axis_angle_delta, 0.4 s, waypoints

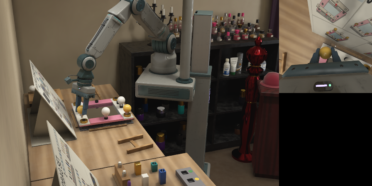R 350 514 95, 10 19 -98, 88 -48 0, 36. Base. Camera -248 1867 760, 22 -90 -37, -97 -23 0

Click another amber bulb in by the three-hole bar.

position: -0.5 -0.8 -1.5; rotation: -0.55 0.48 -0.68 0.7; gripper: 0.0
base: 0.0 0.0 0.0
